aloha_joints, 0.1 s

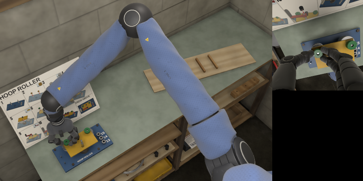R joints -43 132 18 106 -51 19 -59, 704 -523 82, 0 0 -100, -96 -26 0, 19, tips 0 -23 176, 15 19 178, -15 19 177. Torso joints 561. Base. Camera 376 228 1407, 0 -62 -79, -100 2 -2
[-0.758, 2.306, 0.319, 1.851, -0.888, 0.335, -1.038, 0.12, 0.000, -0.023, 0.176, 0.015, 0.019, 0.178, -0.015, 0.019, 0.177, 0.561, 0.000, 0.000, 0.000]

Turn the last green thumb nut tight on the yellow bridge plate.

[-0.783, 2.261, 0.382, 1.843, -0.946, 0.314, -0.613, 0.03, 0.000, -0.012, 0.172, 0.015, 0.011, 0.175, -0.015, 0.012, 0.175, 0.562, 0.000, 0.000, 0.000]
